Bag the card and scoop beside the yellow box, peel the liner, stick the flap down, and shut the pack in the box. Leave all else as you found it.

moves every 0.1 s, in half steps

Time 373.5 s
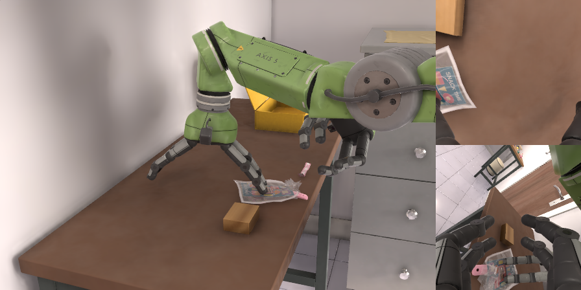C521 R542571429438529427443420517036t518474646i518526647m482526646r482473646e647558435 L493592445489599498401490513126t518601627i518397628m482399630r482602629e556535393

R494502506491522471500
R496502505491520471500 Lm500498499
R496502505492520469500
R496502505492522469500 Li500501500
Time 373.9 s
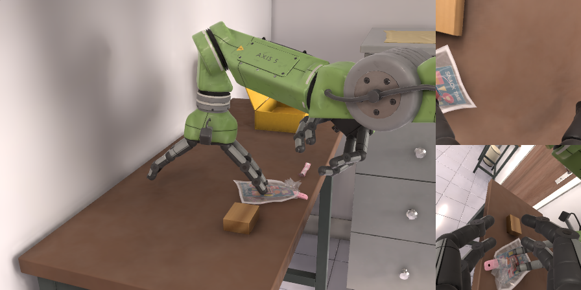C521 R541572430435538434430435532036t518474646i518526647m482526646r482473646e649556434 L493592445489599498401490513126t518601627i518397628m482397628r482602629e556535393

R495502507492522469500
R495502507492520469500
R494502506492520469500
R494502504492522469500 Li500499499
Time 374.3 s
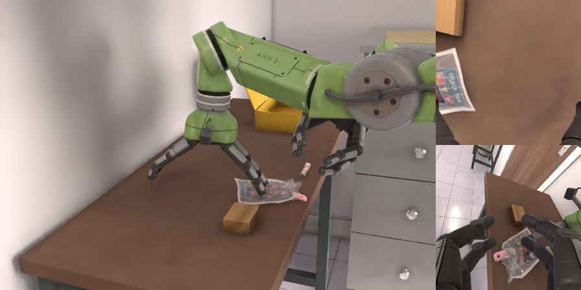C521 R539574432435548441424454546036t518474646i518526647m482526646r482473646e648554433 L493592445489599498401490513126t518601627i518399629m482397628r482602629e556535393

R494502504492522469500
R494504506492520469500
R493506508496514469500 Li500498499
R490506509504508470500
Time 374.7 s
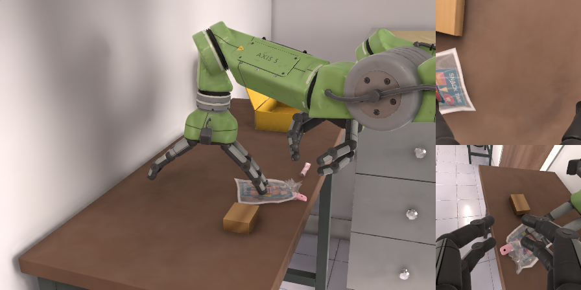C521 R538575434440560447422474558036t518474646i518526647m482526646r482473646e645550434 L493592445489599498401490513126t518601627i518397628m482397629r482602629e556535393

R486510510512500472500
R481514510518492472500
R481516510523486472500
R481516512525486473500 Li500501500
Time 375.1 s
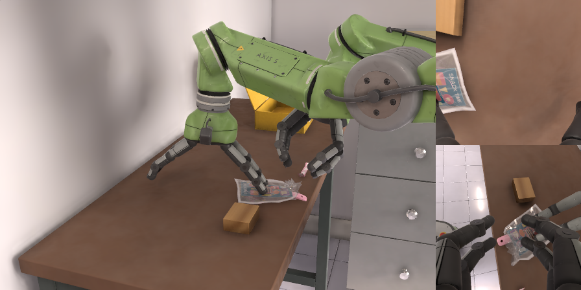C521 R534579437457577453415483550036t518474646i518526647m482526646r482473646e634543437 L493592445489599498401489513126t518601627i518397628m482397628r482602629e556535393

R481518510525486473500
R481516510522486474500
R490508505514492484500
hold
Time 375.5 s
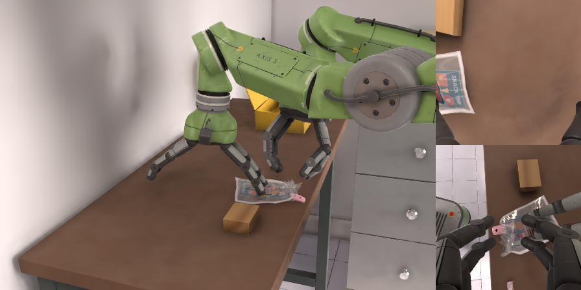C521 R531582438473588460409491541036t518474646i518526647m482526646r482473646e621536438 L493593445489599498401490513126t518601627i518399629m482397628r482602629e556535393

hold
Li500498499
R504498501500500500500
hold
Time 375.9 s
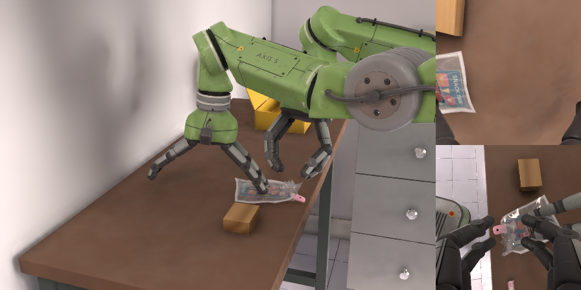C521 R531582439473588461409491541036t518474646i518526647m482526646r482473646e621536438 L493592444489599498401490513126t518601627i518397628m482397629r482602629e556535393

Li500501500
R501504498 L503500499
R503510499 L503500499
R502514501 L503502499
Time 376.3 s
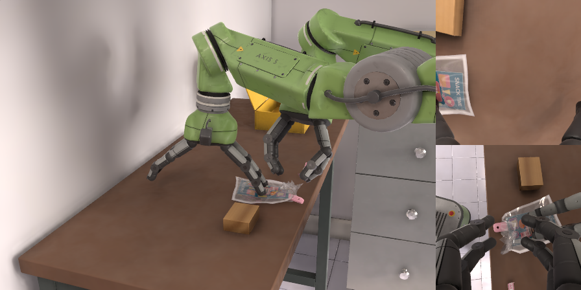C521 R531584438473588461409491541036t518474646i518526647m482526646r482473646e621536438 L493593444489599498401490513126t518601627i518400630m482397628r482602629e556535393

R501514503 L502502501i500498499
R500516500 L502502501i500497498
R500516500 L503502499m500501500
R500514500e497498501 Le500504500
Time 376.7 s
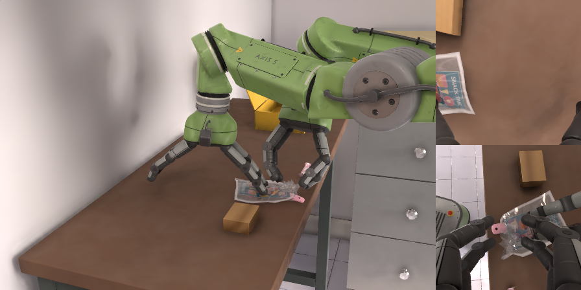C521 R531587439473588461409491541036t518474646i518526647m482526646r482473646e621537438 L493593445490599498401490514126t518601627i518396627m482397628r482602629e556535393

R502514501
R504512501 Li500501501
Li500502501
hold
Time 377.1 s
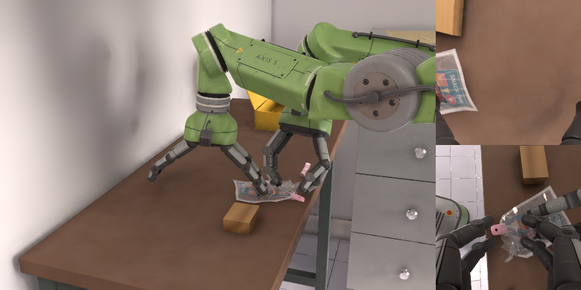C521 R531589439473588461409491541036t518474646i518526647m482526646r482473646e621537438 L493593445490599498401490513126t518601627i518397628m482399630r482602629e556536393

Li500502502
Lm500498498
Rt500504500i500496500m500496500r500504500
R505500498i500495500r500505500 Lm500497498
